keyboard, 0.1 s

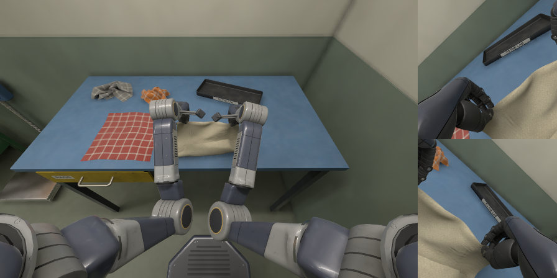R 102 509 478, -1 99 14, -8 -14 99, 0, tips 16 46 122, 21 59 125, 4 56 123, -13 54 122, -28 55 109. L -102 502 489, 1 99 14, -9 14 -99, 0, tips 15 -44 122, 21 -56 125, 4 -53 124, -12 -51 122, -28 -53 110. Base. Head 0 52. Camera 1463, 0 79 61, 100 0 0

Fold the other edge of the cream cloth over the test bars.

R> r3 s5 i1 L> r4 s6
